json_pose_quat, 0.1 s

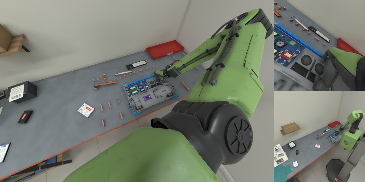R 410 -425 12, -6 1 -100, 99 -14 -6, 31, tips 16 16 108, 16 79 112, 6 45 63, -10 43 56. Base. Camera 107 -35 620, 44 -27 -86, -53 -85 0
{"arm": {"position": [0.410, -0.425, 0.012], "rotation": [0.025, -0.756, -0.654, 0.019], "gripper": 0.031, "thumb": [0.016, 0.016, 0.108], "index": [0.016, 0.079, 0.112], "middle": [0.006, 0.045, 0.063], "ring": [-0.010, 0.043, 0.056]}, "base": [0.000, 0.000, 0.000]}

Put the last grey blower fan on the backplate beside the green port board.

{"arm": {"position": [0.409, -0.425, 0.015], "rotation": [0.027, -0.756, -0.654, 0.020], "gripper": 0.032, "index": [0.016, 0.082, 0.114], "middle": [0.006, 0.045, 0.062]}}
